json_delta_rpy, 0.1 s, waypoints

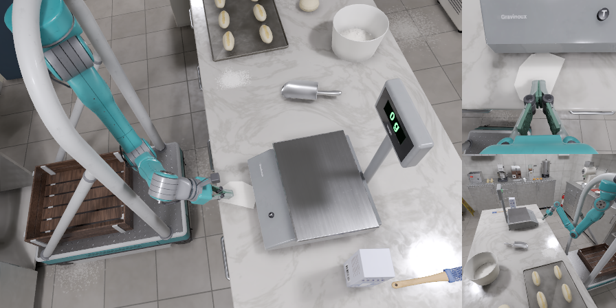R 686 -384 922, 71 3 -70, 4 -100 0, 0. Camera 737 -788 1930, -2 48 -88, 98 -15 -10

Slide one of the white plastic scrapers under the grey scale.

{"arm": {"position": {"x": 26.2, "y": -53.5, "z": -8.1}, "rotation": {"roll": 0.2, "pitch": 1.1, "yaw": -0.2}}}
